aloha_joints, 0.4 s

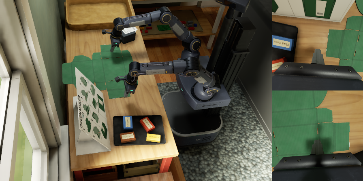R joints -14 46 -17 53 -9 71 3, 654 -213 822, 21 1 -98, 0 -100 0, 0. L joints -5 40 3 61 -24 71 12, 627 212 825, 19 0 -98, 0 -100 0, 0. Torso joints 282. Base. Camera 858 1285 2152, -17 -63 -76, -98 19 6
[-0.092, 0.701, 0.048, 1.060, -0.418, 1.244, 0.204, 0.00, -0.237, 0.797, -0.292, 0.926, -0.149, 1.237, 0.045, 0.00, 0.282, 0.000, 0.000, 0.000]

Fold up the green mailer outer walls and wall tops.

[-0.188, 0.961, 0.040, 0.736, -0.442, 1.261, 0.255, 0.00, -0.037, 1.002, -0.256, 0.545, -0.102, 1.275, -0.102, 0.00, 0.282, 0.000, 0.000, 0.000]
